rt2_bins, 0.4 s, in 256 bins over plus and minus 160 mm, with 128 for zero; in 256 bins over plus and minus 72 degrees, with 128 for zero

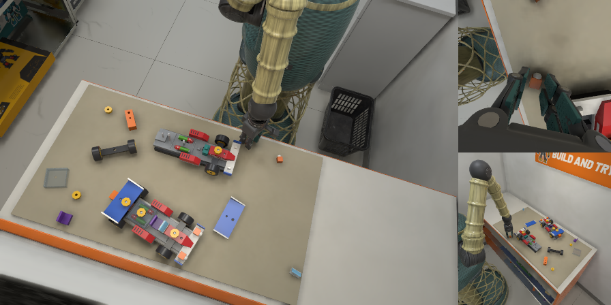R 466 -47 43, 0 0 -100, 87 -49 0, 31. Base. Camera 1020 -96 1083, -42 -1 -91, -26 96 11

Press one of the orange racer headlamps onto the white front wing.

0 128 128 126 128 128 128 185 128 128 128
